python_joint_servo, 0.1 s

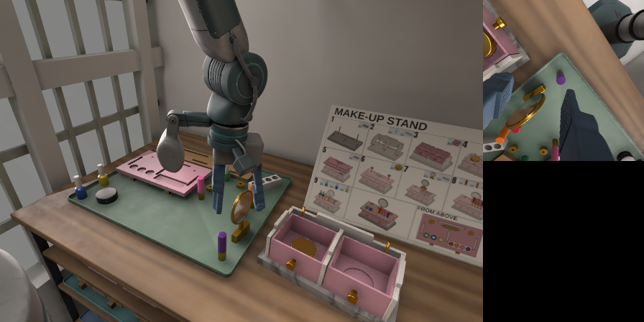R joints 16 31 121 6 31 -59, 458 -107 151, -4 6 -100, -62 78 8, 64. Torso joints 298. Base. Camera 117 -345 483, 75 44 -49, 52 -85 4
arm.servo_j([0.272, 0.545, 2.114, 0.097, 0.540, -1.023])
arm.gripper.move(0.064)
torso.move(0.298)
base.move(0.000, 0.000, 0.000)

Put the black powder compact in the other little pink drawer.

arm.servo_j([0.136, 0.508, 2.221, 0.136, 0.474, -0.944])
